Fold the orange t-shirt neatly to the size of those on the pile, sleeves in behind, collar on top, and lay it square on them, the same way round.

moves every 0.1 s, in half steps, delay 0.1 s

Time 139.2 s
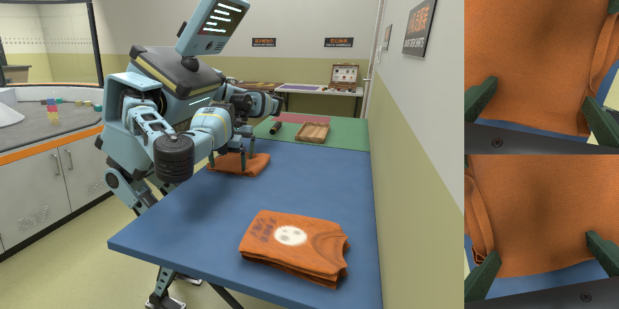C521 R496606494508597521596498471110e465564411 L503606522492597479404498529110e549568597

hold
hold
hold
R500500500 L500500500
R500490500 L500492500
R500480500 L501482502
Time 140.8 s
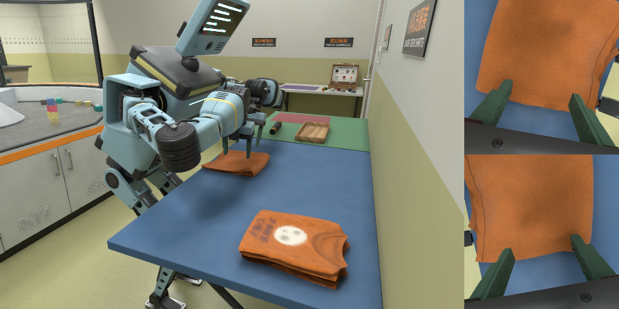C521 R507591489499597525595508470068e469557412 L517591519483597483407489534068e551560599

R542502485502504508500e515492510 L551502484503506505500
R540504486502504508492e515494510 L550504483502506503492
R537504488501504506500 L546506483502506503500
R532506491502502503496 L540506486499504503497
R524508493502502503500 L531506489501504502500
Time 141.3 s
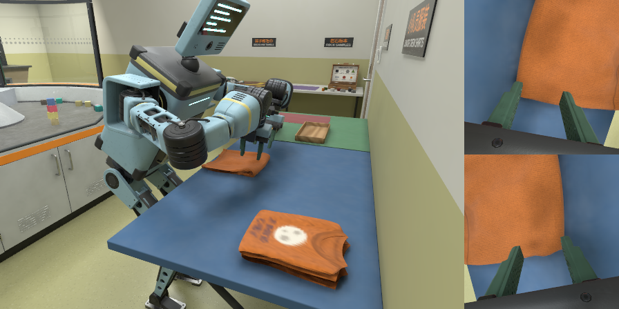C521 R518591486493596527593516468045e472557414 L531592515476596486410483539045e551561597

R516508495 L521506492
R508504498 L510504494500500500500
R503500498
hold
hold
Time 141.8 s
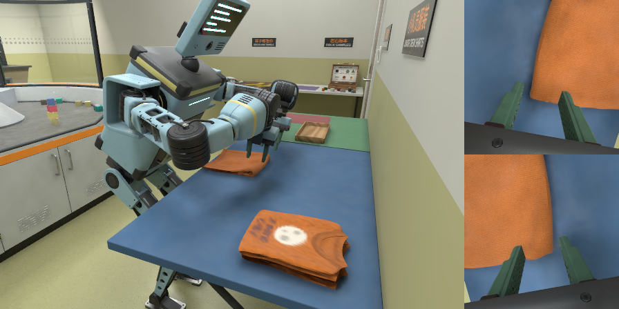C521 R521593485492596528593517467045e473557415 L534593514475596486410483541045e551561596

R500504500 L500504500
R498510501498502501500 L498508501
R497516499 L497514499
R497518499500502500500 L497520499499500498497
R497524499500504500500 L495524499
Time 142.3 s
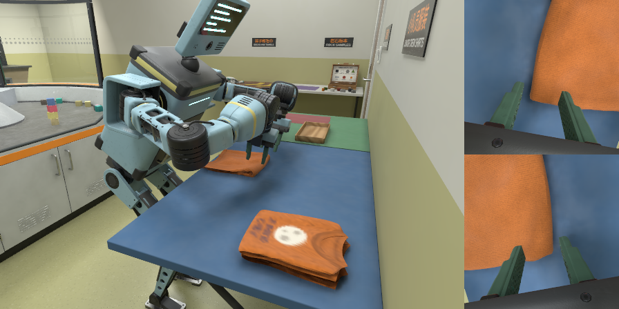C521 R520596485492596527592517466045e473558415 L534596514476596486410484540042e550563596

R496526500499504498497 L493526500
R496528500499504498500 L493528500e499508505
R496526500500504500500 L493528500499500498500
R496524500498504501500 L495524499
R497522499 L496522500
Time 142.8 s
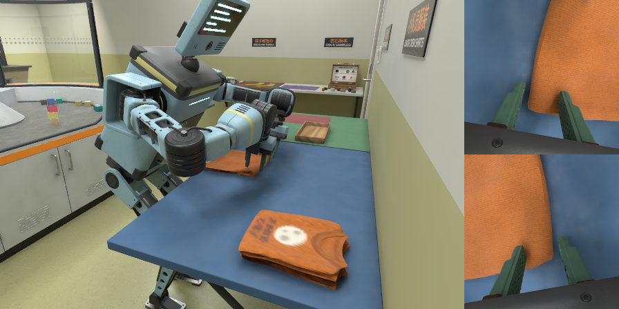C521 R519602485493596526591517462042e471562414 L532603514477596486410485540042e550565597

R499518498500502500500 L497516499
R499512498 L499510498
hold
L500502500
hold
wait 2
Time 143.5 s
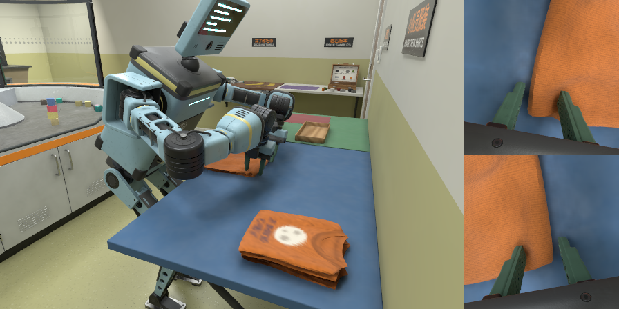C521 R519605485494596527591517461042e470563414 L532605513477596486410485540042e549567597

R500502500 L500502500
R500504500 L500506500
R500506500 L500506500
L500506500
R500504500 L500506500
L500506500
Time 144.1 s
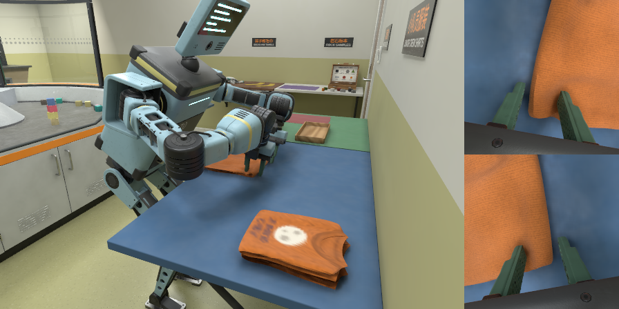C521 R519606485494596527591517461042e470564414 L532607513477596486410484540042e549568597

R500504500 L500504500
L500504500
R500504500 L500504500
L500506500
R500504500
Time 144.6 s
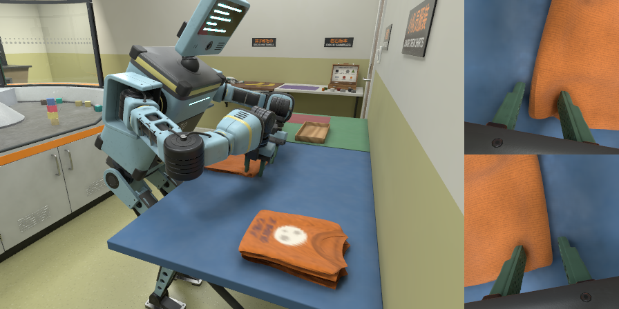C521 R519607485494596527591517461042e470564414 L532607513477596485410485540042e549568597

R500504500500500500494 L500506500500500500494
R502504499
R503504498500500500495 L502504499500500500489
L503504498
R504504500499500498493 L506506499499500498492
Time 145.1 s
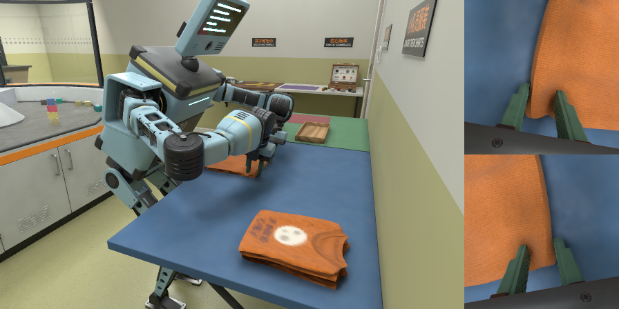C521 R519607485493596527591517461026e470564414 L532607513477596485410484541026e549568597

R506504499
R505506497500500500495 L504506500500500500495
R505506497 L505506497
R505506497499500498494 L505506497499500498494
R505504497
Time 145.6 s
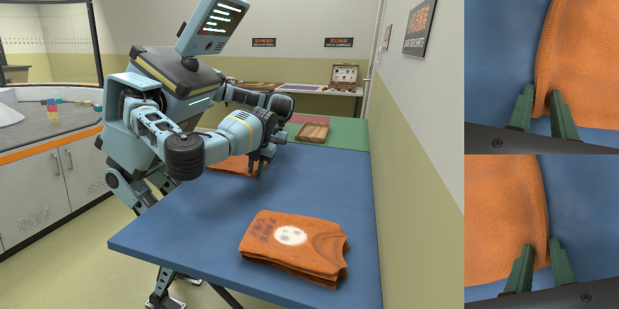C521 R520607485494596527591517461017e471564415 L533607513477596485410485540016e549568597

R505506497500500500492 L504506500500500500492
R505506497498500501492 L506506499502500499492
R506506499498500501495 L505508497502500499495
R504506500499500498495 L503506498500500500495
hold
